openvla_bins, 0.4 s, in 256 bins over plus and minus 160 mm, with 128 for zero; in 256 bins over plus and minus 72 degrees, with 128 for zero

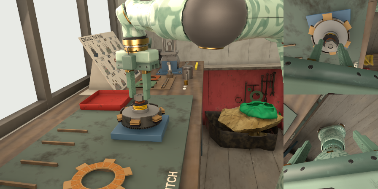R 368 -272 964, 8 95 30, 72 -26 65, 110. L -6 -1 667, 7 95 29, 81 12 -57, 38. Base. Camera 1081, -7 -95 -30

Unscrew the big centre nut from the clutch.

128 128 128 128 128 128 255 128 128 129 128 129 128 0 128 128 128
